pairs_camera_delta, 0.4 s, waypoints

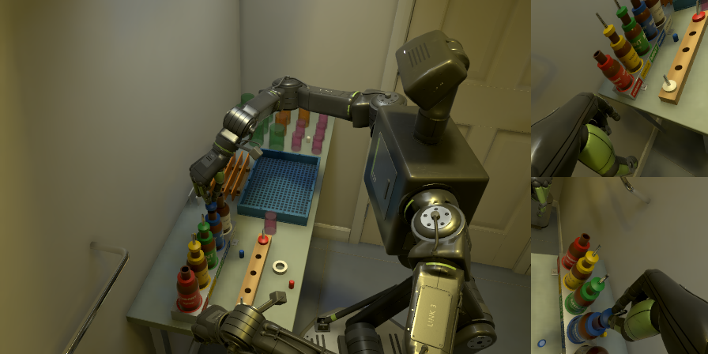R -149 59 1179, -4 78 63, -80 36 -49, 0, tips 16 35 124, 17 52 126, 6 44 65, -10 42 58, -22 41 53. L -97 359 973, -1 77 64, 67 48 -57, 41, tips 15 -8 124, 15 -85 125, 6 -44 75, -10 -40 66, -21 -39 59. Base. Camera 1021, 2 -77 -64

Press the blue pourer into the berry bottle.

R: position x=+0 y=+8 z=+6 thumb thumb_x=+0 thumb_y=+5 thumb_z=-1 index index_x=+0 index_y=-5 index_z=-1 middle middle_x=+0 middle_y=+0 middle_z=+1 ring ring_x=+0 ring_y=+0 ring_z=+0 little little_x=+1 little_y=+0 little_z=+0 | L: position x=+0 y=+0 z=+0 grip=-1 thumb thumb_x=+0 thumb_y=+0 thumb_z=+0 index index_x=+0 index_y=+0 index_z=+0 middle middle_x=+0 middle_y=+0 middle_z=+0 ring ring_x=+0 ring_y=+1 ring_z=+0 little little_x=+0 little_y=+0 little_z=+0 | base forward=+0 left=+0 turn_left=+0.0
